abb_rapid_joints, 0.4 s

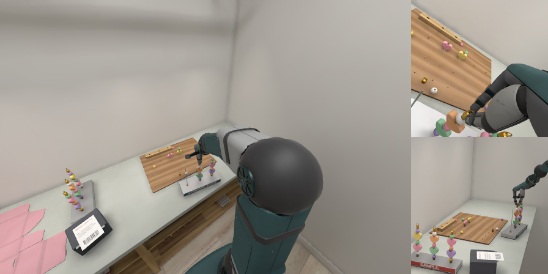R joints 10 -1 126 17 1, 514 -64 190, 1 1 -100, 98 -18 1, 0, tips 15 36 125, 16 55 126, 7 44 68. Torso joints 568. Base. Camera 20 135 717, 74 -35 -57, -43 -90 0
MoveAbsJ [9.9,-1.0,126.3,17.1,0.7], vmax, fine, tool0;
g_MoveTo 0.0;
Set_thumb [14.7,35.7,125.0];
Set_index [16.4,54.9,126.3];
Set_middle [6.6,44.2,67.8];
Set_torso [567.7];
Set_base [0.0,0.0,0.0];

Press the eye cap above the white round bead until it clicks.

MoveAbsJ [11.1,-2.1,128.9,13.9,16.6], vmax, fine, tool0;
g_MoveTo 5.0;
Set_thumb [14.9,32.4,124.9];
Set_index [15.0,61.0,125.7];
Set_middle [6.6,43.2,72.8];
Set_base [0.1,0.0,0.0];
